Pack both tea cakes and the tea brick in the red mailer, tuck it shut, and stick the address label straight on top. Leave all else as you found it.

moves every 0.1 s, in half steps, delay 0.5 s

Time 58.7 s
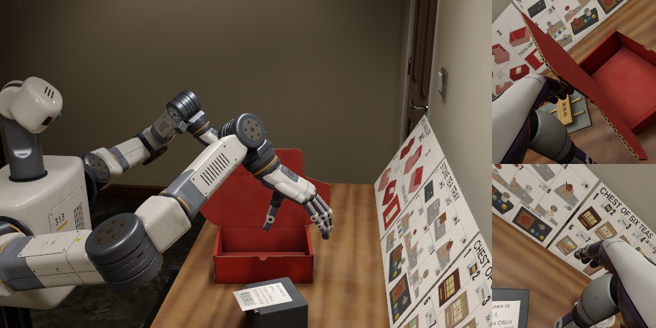C520 R523630510500600500599500484096t515488623i521606624m504606625r487607622l472604602e450610451 L481644612500600500401500516096t515512623i521394624m504394625r487393622l472396602e419641675

hold
R500498500 L500498500
R500492500e500492500 L500492500e500492500
R500484500e500484500 L500484500e500482500
R500474500e500474500 L500474500e499472502
R500466500e500466500 L500468500e500466500
R500458500e500458500 L500458500e501460498
R500452500e500454500 L500452500e504458498
R500446500e500450503 L500444500e511456496
R500444500e500450503 L500444500e511458496
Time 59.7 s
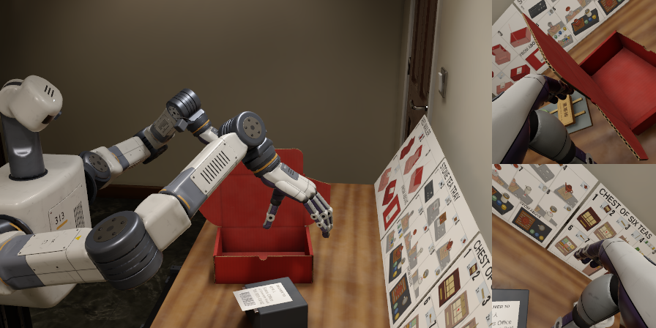C520 R523628509500600500599500484096t515488623i521606624m504606625r487607622l472604602e450608451 L481643613500600500401500516096t515512623i521394624m504394625r487393622l472396602e419639675

R500446500e499448502 L500446500e507454498
R500454500e500452500 L500454500e503454500
R500456500e500454500 L500456500e500454500
R500454500e500456500 L501456498e500454500
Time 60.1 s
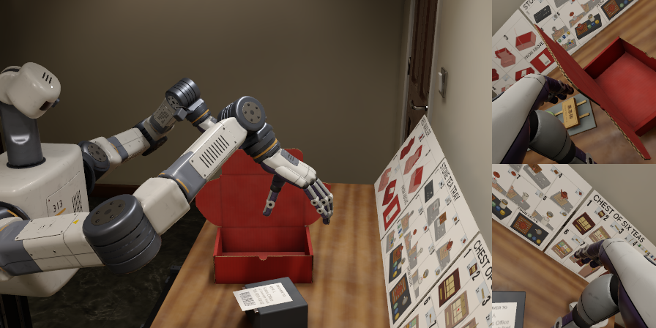C520 R523619509500600500599500484096t515488623i521606624m504606625r487607622l472604602e450598452 L481633613500600500401500516096t515512623i521394624m504394625r487393622l472396602e420630675

R500456500e500456500 L501456498e500454500
R500460500e500458500 L500458500e497456500
R500460500e500458500 L500458500e497458500
R500460500e500458500 L500458500e497458500
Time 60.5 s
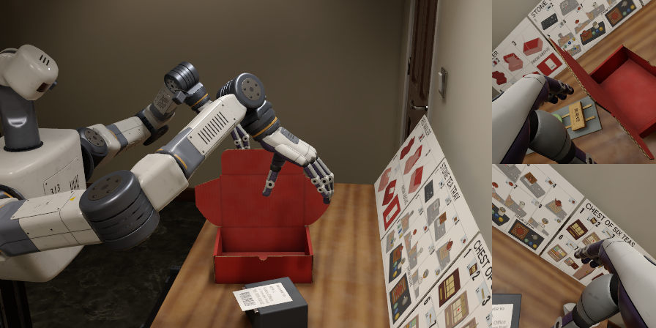C520 R523609510500600500599500484096t515488623i521606624m504606625r487607622l472604602e450588452 L481623613500600500401500516096t515512623i521394624m504394625r487393622l472396602e421621675

R500458500e500458500 L500458500e500456500
R500458500e500460500 L500458500e500460500
R500458500e500458500 L500458500e500460500
R500458500e500456500 L500456500e500458500
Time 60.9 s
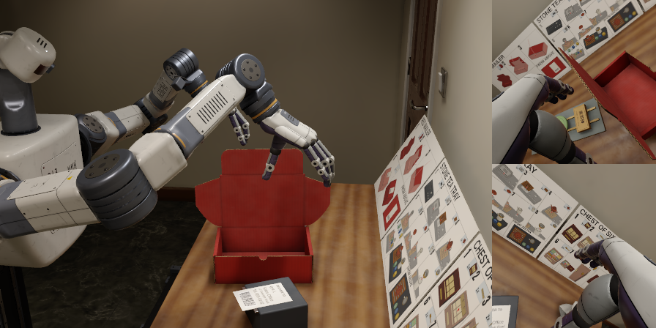C520 R523601509500600500599500484096t515488623i521606624m504606625r487607622l472604602e450582452 L482615612500600500401500516096t515512623i521394624m504394625r487393622l472396602e421614675

R500458500e500458500 L500458500e500458500
R500458500e500458500 L500460500e500458500
R500458500e500458500 L500458500e500458500
R500458500e500458500 L500458500e500458500
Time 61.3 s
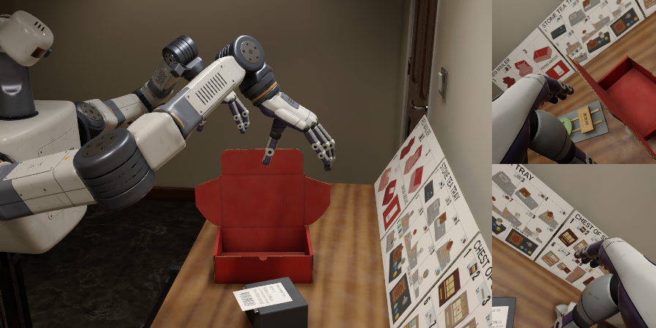C520 R523593509500600500599500484096t515488623i521606624m504606625r487607622l472604602e450574452 L481607613500600500401500516096t515512623i521394624m504394625r487393622l472396602e421606675

R500458500e500458500 L500458500e500458500
R500460500e500460500 L500460500e499458502
R500460500e500460500 L500460500e500460500
R500460500e500460500 L500460500e500460500
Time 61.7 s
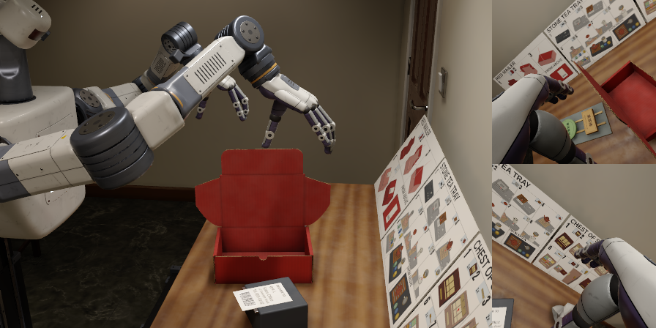C520 R523584509500600500599500484096t515488623i521606624m504606625r487607622l472604602e450565452 L481599613500600500401500516096t515512623i521394624m504394625r487393622l472396602e421597675

R500462500e501462498 L500462500e499460502
R500458500e500458500 L500458500e500458500
R500460500e500458500 L500460500e500458500
R500460500e500460500 L500460500e500460500
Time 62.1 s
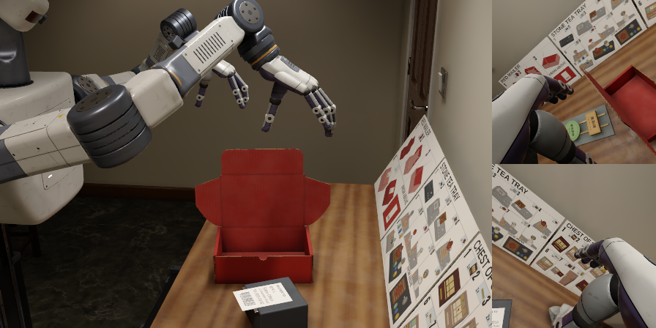C520 R523575509500600500599500484096t515488623i521606624m504606625r487607622l472604602e450555452 L481590613500600500401500516096t515512623i521394624m504394625r487393622l472396602e421587675

R500460500e500460500 L500460500e500460500
R500458500e500460500 L500458500e500458500
R500458500e500458500 L500458500e501458498
R500458500e500458500 L500458500e500458500
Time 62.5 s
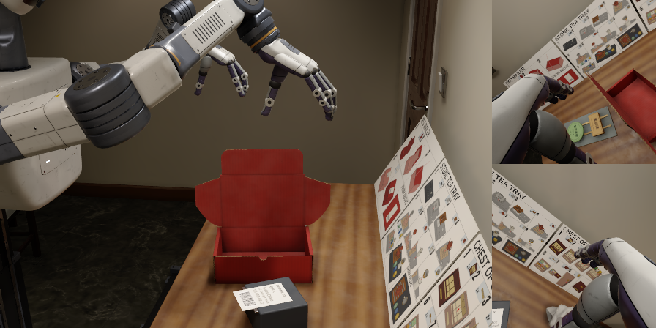C520 R523567509500600500599500484096t515488623i521606624m504606625r487607622l472604602e450547452 L481581613500600500401500516096t515512623i521394624m504394625r487393622l472396602e421579675

R500460500e500458500 L500460500e497458500
R500464500e501462498 L500464500e493456502
R500470500e501466496 L500472500e486454505
R500480500e500474497 L500480500e489466501
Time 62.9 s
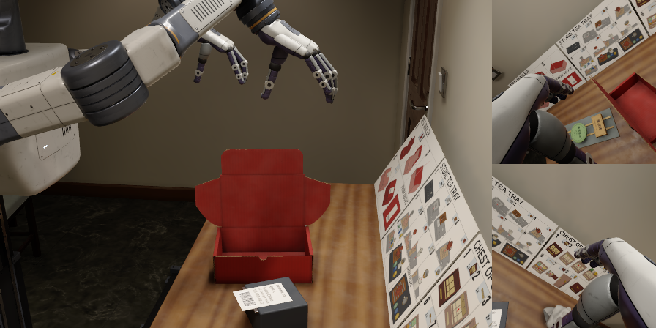C520 R523560509500600500599500484096t515488623i521606624m504606625r487607622l472604602e450541452 L481574613500600500401500516096t515512623i521394624m504394625r487393622l472396602e421573675

R500490500 L500490500e493482502
hold
hold
L500498500
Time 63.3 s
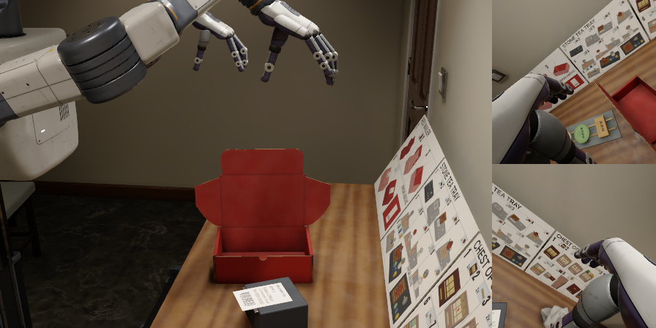C520 R523552510500600500599500484096t515488623i521606624m504606625r487607622l472604602e450533452 L481567613500600500401500516096t515512623i521394624m504394625r487393622l472396602e421565675

hold
hold
hold
R499500502
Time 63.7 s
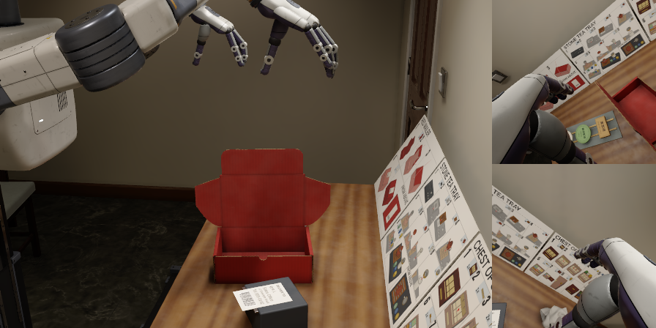C520 R523550509500600500599500484096t515488623i521606624m504606625r487607622l472604602e450530451 L481564612500600500401500516096t515512623i521394624m504394625r487393622l472396602e419560675

R499504504503498502500
R497512510506496505500
R495518516509494507500e501506498
R493524522511492509500e501504498
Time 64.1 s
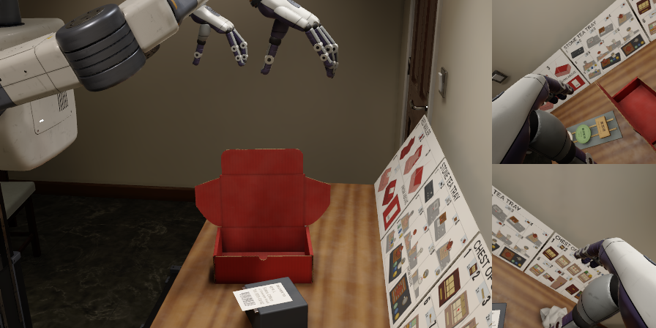C520 R523549510500600500599500484096t515488623i521606624m504606625r487607622l472604602e450529451 L481564612500600500401500516096t515512623i521394624m504394625r487393622l472396602e419560675

R491528528515492509500e501508496
R487534536520490513500e502512497
R483538542523488516500e501516493
R479540547527488518500e502518494
R476540550533488520500e502520491
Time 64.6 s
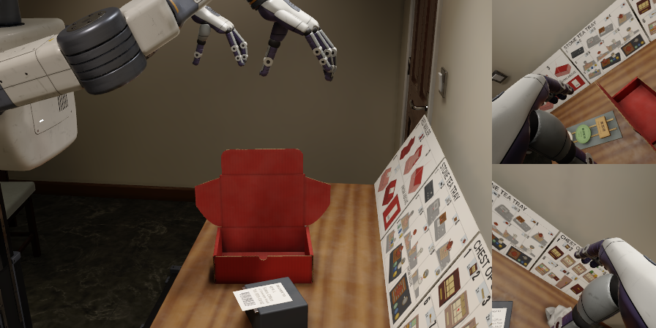C520 R522552512497600504599503486096t515488623i521606624m504606625r487607622l472604602e451531451 L481564612500600500401500516096t515512623i521394624m504394625r487393622l472396602e419560675

R473540555536490523500e504520495
R469536560539492525500e502524494
R465532564544492529500e502526494
R465526564548494529500e500528490
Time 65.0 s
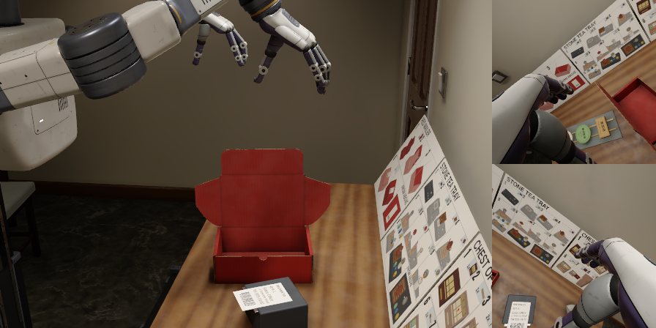C520 R520558519488598515599513494096t515488623i521606624m504606625r487607622l472604602e451533450 L481564612500600500401500516096t515512623i521394624m504394625r487393622l472396602e419560675

R465520562551498532500e500532487
R466512560554504534500e500532487
R472506556556508538500e500532490
R481498551557512541500e501534493
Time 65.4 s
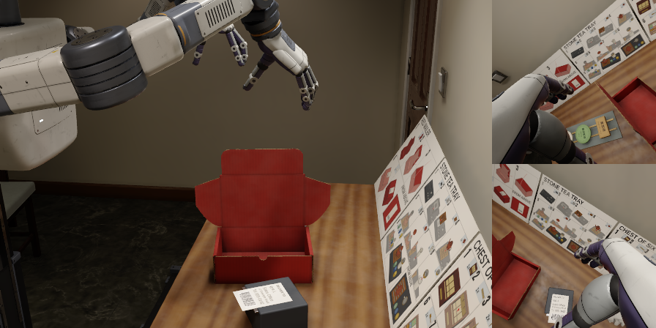C520 R513566532470587539595529508096t515488623i521606624m504606625r487607622l472604602e452538449 L481564612500600500401500516096t515512623i521394624m504394625r487393622l472396602e419560675

R492492547559518545500e501534493
R503488538561524549500e495538486
R515488527558530552500e494540485
R527490514557534557500e495542486
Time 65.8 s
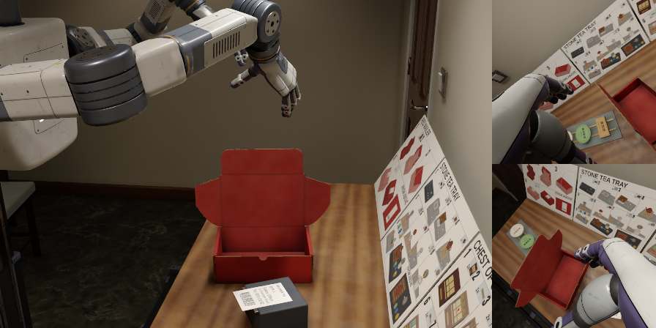C520 R506568544455565561588543520096t515488623i521606624m504606625r487607622l472604602e452542447 L481564613500600500401500516096t515512623i521394624m504394625r487393622l472396602e419560675

R539492502555536563500e493540487
R549500492553538569500e493544490
R555506482553540576500e491544488
R558514471552538583500e488544486
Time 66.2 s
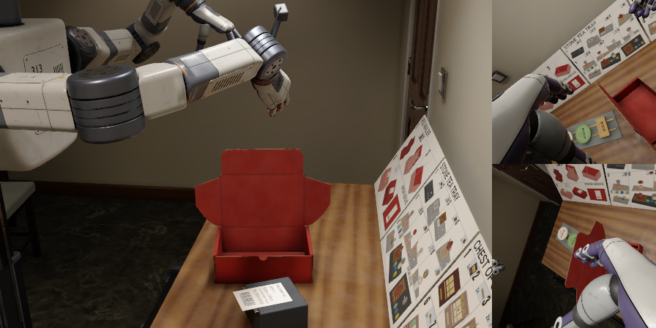C520 R504565554450521584576558531096t515488623i521606624m504606625r487607622l472604602e451549446 L481564613500600500401500516096t515512623i521394624m504394625r487393622l472396602e419560675

R559520462554534590500e487546487
R556524457556530594500e487548490
R553530455560526599500e485552491
R548538451565520603500e483550489
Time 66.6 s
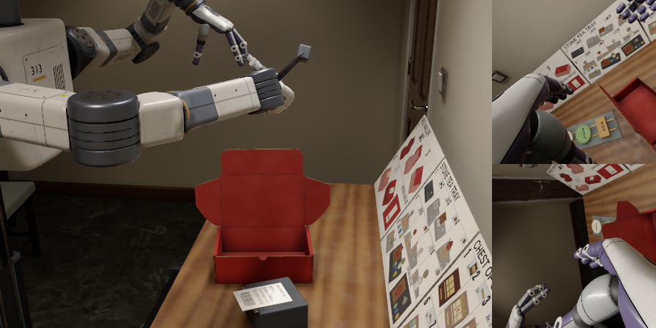C520 R513562555479465591553574541096t515488623i521606624m504606625r487607622l472604602e450559443 L481564612500600500401500516096t515512623i521394624m504394625r487393622l472396602e419560675

R544546450567516603500e482550491
R539552449569514601500e479546488
R532560452571512601500e479546491
R527572452570512599500e478546493
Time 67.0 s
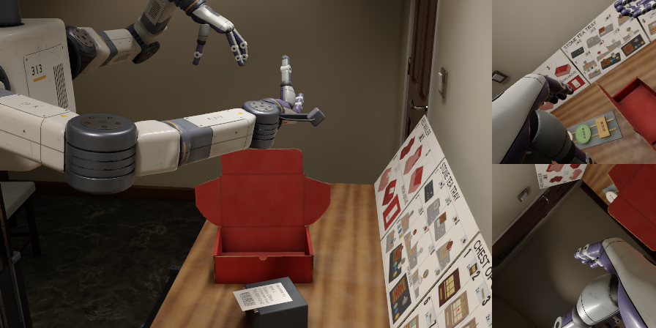C520 R527565547531437571516577562096t515488623i521606624m504606625r487607622l472604602e447568441 L481564612500600500401500516096t515512623i521394624m504394625r487393622l472396602e419560675

R521582456567514600500e478544493 L500500500
R515598461561514600500e478542496
R507616468553514602500e481540498
R497638475539514606500e484536501
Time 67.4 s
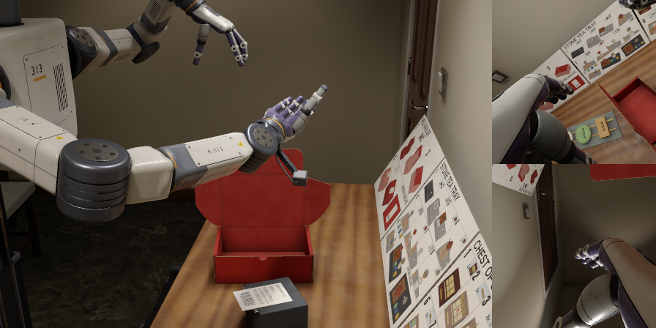C520 R536573538574448541484546587096t515488623i521606624m504606625r487607622l472604602e445575440 L481564612500600500401500516096t515512623i521394624m504394625r487393622l472396602e419560675

R482646484523510604500
R467634490506504590500
R458618493494498576500
R452602491489494567500
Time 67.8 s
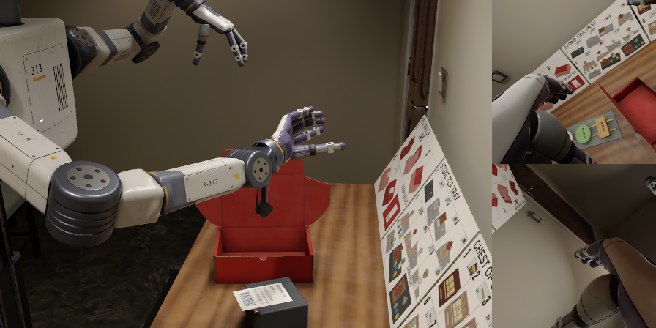C520 R541591528598496519480488597096t515488623i521606624m504606625r487607622l472604602e441583438 L481564612500600500401500516096t515512623i521394624m504394625r487393622l472396602e419560675

R447586490486492560500e507502510
R445572486483490555500e507502510
R443560486484488551500
R443550486485488546500
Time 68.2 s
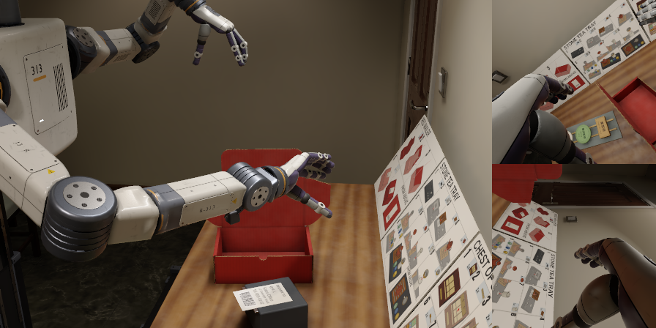C520 R538621524581556517506464593096t515488623i521606624m504606625r487607622l472604602e438589439 L481564612500600500401500516096t515512623i521394624m504394625r487393622l472396602e419560675

R444540487487488543500
R445532486489490540500
R448526485489490537500
R454520485490490533500
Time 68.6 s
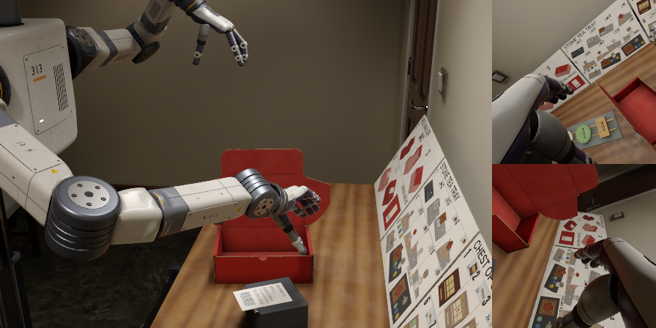C520 R525641521546588513513479597096t515488623i521606624m504606625r487607622l472604602e440589441 L481564612500600500401500516096t515512623i521394624m504394625r487393622l472396602e419560675

R457514487492490529500e503504510
R463510489493492525500
R466506492494494521500
R473504492495494516500
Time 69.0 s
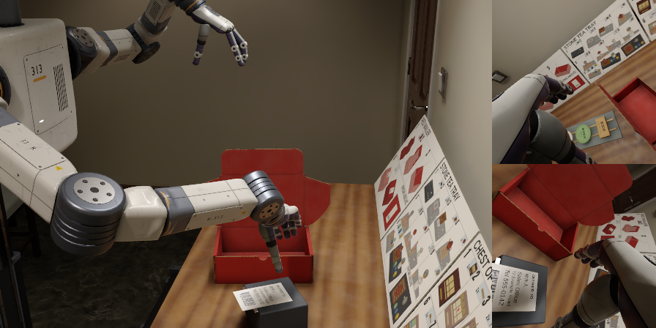C520 R514649519521597508511489599096t515488623i521606624m504606625r487607622l472604602e441589442 L481564613500600500401500516096t515512623i521394624m504394625r487393622l472396602e419560675

R479502491496496515500
R485502493497496510500
R492500497498498506500
hold
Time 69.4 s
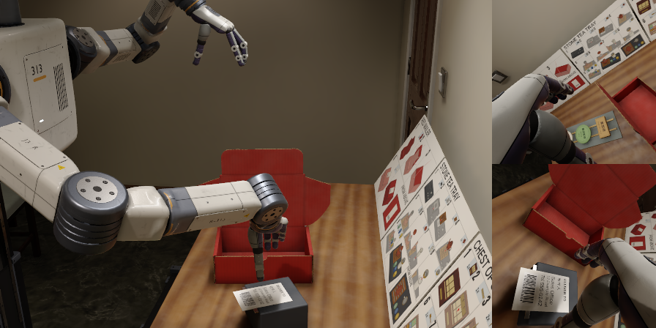C520 R505652516501600503506497600096t515488623i521606624m504606625r487607622l472604602e442589444 L481564612500600500401500516096t515512623i521394624m504394625r487393622l472396602e419560675

R500500500
hold
hold
B500502500
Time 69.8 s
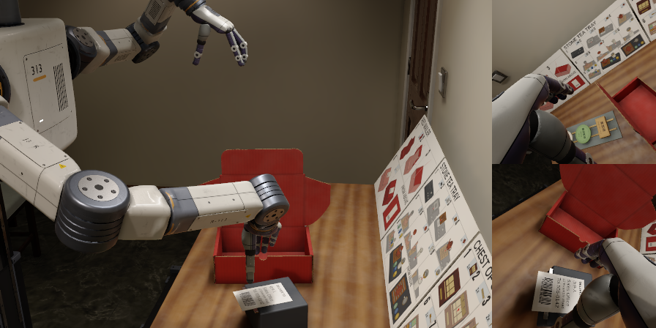C520 R499653514490600500502500600096t515488623i521606624m504606625r487607622l472604602e442588444 L481564612500600500401500516096t515512623i521394624m504394625r487393622l472396602e419560675

B500511500
B500525500
B500540500
B500552499
B500560499
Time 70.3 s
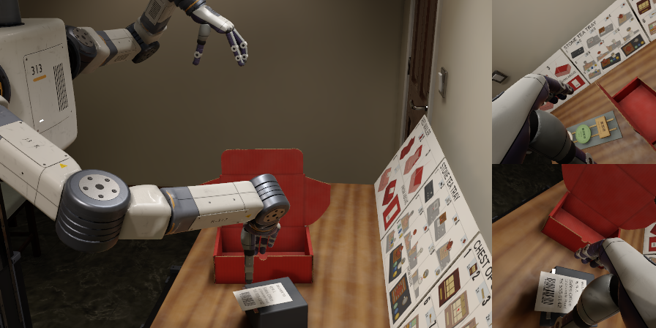C520 R499653514490599500502500600096t515488623i521606624m504606625r487607622l472604602e442588444 L481564613500600500401500516096t515512623i521394624m504394625r487393622l472396602e419560675

B500561499
B500559500
B500551500
B500542500
